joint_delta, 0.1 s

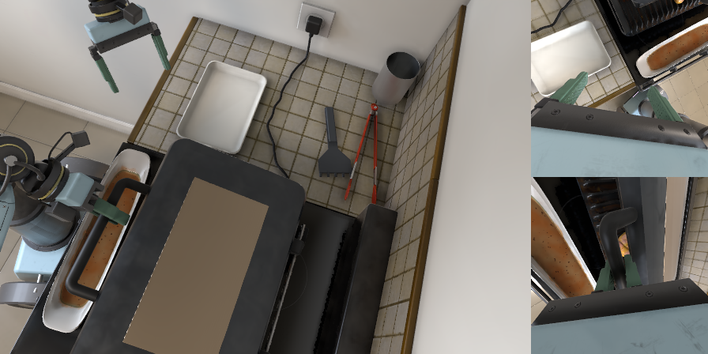R joints 38 36 -61 130 11 -105 -12, 428 -171 150, 65 -17 -74, 72 -20 67, 19. L joints 105 49 -125 122 72 -36 27, 424 130 172, 30 -43 -85, -81 -59 1, 106. Torso joints 451. Camera 646 -389 883, 6 40 -92, 100 4 8

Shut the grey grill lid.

R512502503511495491497482 L501500500501499499502500
